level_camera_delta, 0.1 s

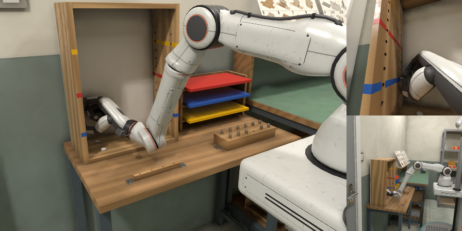R -339 374 964, -93 35 15, -20 -78 60, 0, tips 22 54 154, 26 80 158, 9 64 89, -15 61 80, -31 59 73. Base. Camera 480, 0 35 94, 100 0 0

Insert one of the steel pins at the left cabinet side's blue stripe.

R504500503500500500500t500498500i500502500m500500500r500500499l501500500 B500500500
